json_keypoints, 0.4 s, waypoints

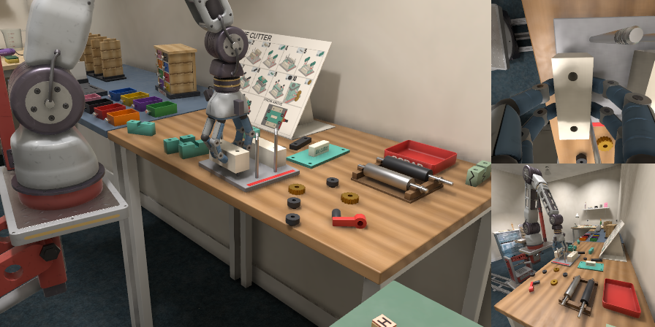R 663 -23 882, 0 0 -100, 99 13 0, 33, tips 18 -24 146, 18 25 146, -18 25 146, -18 -24 146. Base. Camera 182 -938 1279, 46 80 -38, 87 -50 0
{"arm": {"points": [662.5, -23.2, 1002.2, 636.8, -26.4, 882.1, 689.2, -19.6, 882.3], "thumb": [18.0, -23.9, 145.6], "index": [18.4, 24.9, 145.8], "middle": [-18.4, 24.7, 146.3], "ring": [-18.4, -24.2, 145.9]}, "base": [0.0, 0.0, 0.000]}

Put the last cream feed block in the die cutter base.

{"arm": {"points": [661.5, -22.5, 991.6, 644.1, -25.1, 871.4, 682.0, -20.2, 871.9], "thumb": [18.0, 9.9, 128.6], "index": [18.4, -22.1, 118.5], "middle": [-18.4, -22.5, 118.1], "ring": [-18.4, 22.8, 117.9]}}
